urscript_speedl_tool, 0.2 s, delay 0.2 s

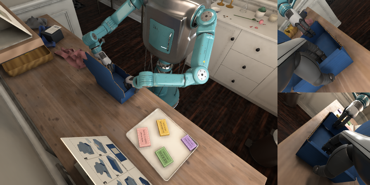R -184 722 728, 2 100 -3, 71 -4 -70, 35, tips 15 22 124, 21 72 126, 4 72 126. L -21 721 569, -3 100 3, 72 4 -70, 37, tips 15 -21 124, 21 -74 125, 4 -73 125. Base. Camera 1575, 2 80 60, 100 -3 0

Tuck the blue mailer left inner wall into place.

speedl(in_tool([0.030, -0.001, -0.193, 0.02, -0.01, 0.11]), a=5) # right
rq_move(144) # right
set_thumb([0.002, -0.023, 0.000]) # right
set_index([0.000, 0.022, 0.000]) # right
set_middle([0.000, 0.020, 0.000]) # right
speedl(in_tool([0.034, -0.006, -0.192, -0.02, 0.01, -0.13]), a=5) # left
rq_move(139) # left
set_thumb([-0.001, 0.018, 0.008]) # left
set_index([0.000, -0.023, 0.000]) # left
set_middle([0.000, -0.027, 0.000]) # left
set_base([0.000, 0.000, 0.00])
